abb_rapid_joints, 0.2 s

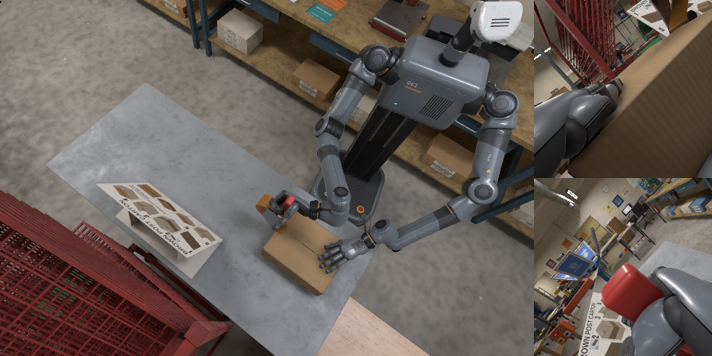R joints 45 16 -14 75 123 101 -20, 718 -332 343, 79 -60 -11, -61 -78 -11, 27, tips 16 -9 123, 24 34 75, 6 34 76, -12 32 75. L joints 54 29 -85 56 -62 -7 140, 668 -38 50, 34 -25 -90, -73 53 -43, 28, tips 56 -103 74, 33 -143 96, 6 -153 100, -22 -145 96. Torso joints 739. Base. Camera 1035 -256 1299, -40 -12 -91, -42 90 7
T_ROB_R: MoveAbsJ [44.9,16.1,-14.2,74.9,123.5,101.2,-20.5], vmax, fine, tool0;
T_ROB_R: g_MoveTo 26.6;
T_ROB_R: Set_thumb [15.6,-9.1,122.7];
T_ROB_R: Set_index [23.6,33.8,75.0];
T_ROB_R: Set_middle [5.6,34.1,76.0];
T_ROB_R: Set_ring [-12.2,32.1,74.9];
T_ROB_L: MoveAbsJ [54.5,28.6,-85.4,55.9,-62.1,-7.4,140.4], vmax, fine, tool0;
T_ROB_L: g_MoveTo 28.0;
T_ROB_L: Set_thumb [56.4,-103.5,73.5];
T_ROB_L: Set_index [33.4,-143.0,95.9];
T_ROB_L: Set_middle [5.6,-152.9,100.0];
T_ROB_L: Set_ring [-21.9,-144.8,96.3];
Set_torso [738.5];
Set_base [0.0,0.0,0.0];

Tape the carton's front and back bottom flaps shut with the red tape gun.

T_ROB_R: MoveAbsJ [47.6,14.0,-16.4,70.5,120.5,102.3,-19.9], vmax, fine, tool0;
T_ROB_R: g_MoveTo 24.4;
T_ROB_R: Set_thumb [17.4,-7.3,122.9];
T_ROB_R: Set_index [23.6,34.7,72.5];
T_ROB_R: Set_middle [5.6,34.2,71.7];
T_ROB_R: Set_ring [-12.0,30.8,68.5];
T_ROB_L: MoveAbsJ [54.8,27.5,-86.1,53.8,-61.7,-5.4,140.3], vmax, fine, tool0;
T_ROB_L: g_MoveTo 12.8;
T_ROB_L: Set_thumb [55.4,-104.5,73.5];
T_ROB_L: Set_index [32.3,-138.5,100.6];
T_ROB_L: Set_middle [4.6,-148.9,105.0];
T_ROB_L: Set_ring [-20.9,-141.8,100.2];
